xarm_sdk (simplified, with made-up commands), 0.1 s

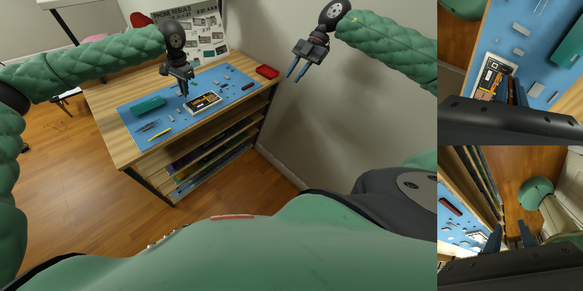R 614 -457 156, -20 46 -86, -91 -41 0, 34. L 712 -7 98, 0 0 -100, 79 61 0, 12. Base. Camera 130 -21 506, 54 -13 -83, -24 -97 0
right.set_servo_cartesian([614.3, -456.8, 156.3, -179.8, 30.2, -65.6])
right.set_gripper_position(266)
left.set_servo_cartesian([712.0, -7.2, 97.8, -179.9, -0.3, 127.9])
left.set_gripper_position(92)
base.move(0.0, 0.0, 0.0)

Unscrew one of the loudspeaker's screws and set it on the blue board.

right.set_servo_cartesian([614.3, -456.8, 156.4, -179.8, 30.2, -65.6])
left.set_servo_cartesian([711.3, -6.7, 89.3, -180.2, 0.0, 126.4])
left.set_gripper_position(2)
base.move(0.1, 0.0, 0.0)
